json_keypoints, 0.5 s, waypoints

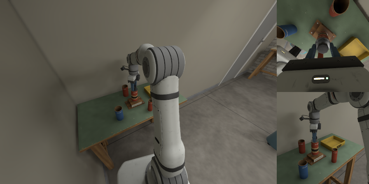R 592 34 181, 0 0 -100, 85 -53 0, 47. Base. Camera 7 131 624, 75 -17 -64, -22 -98 0
{"arm": {"points": [591.4, 33.4, 301.2, 563.5, 51.1, 181.1, 620.0, 16.1, 181.2]}, "base": [0.0, 0.0, 0.000]}

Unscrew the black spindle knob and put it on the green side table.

{"arm": {"points": [590.9, 34.5, 301.0, 595.7, 67.4, 181.0, 587.4, 1.4, 181.1]}, "base": [-0.2, 0.0, 0.000]}
